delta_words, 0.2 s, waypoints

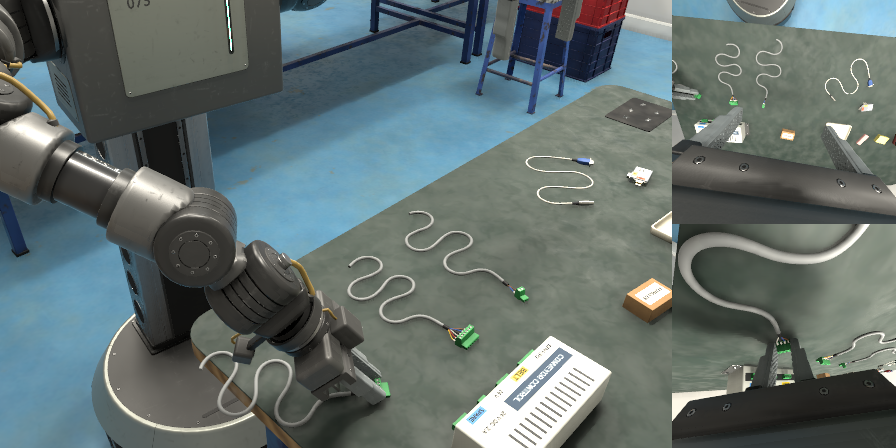R 46 593 500, 61 79 7, -12 0 99, 19. L 255 282 796, 0 100 0, 82 0 58, 110. Camera 611, 0 58 81, 100 -1 0

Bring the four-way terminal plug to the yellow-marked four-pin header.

R right 2 up 11 away 2 cw 1 close 19 L right 0
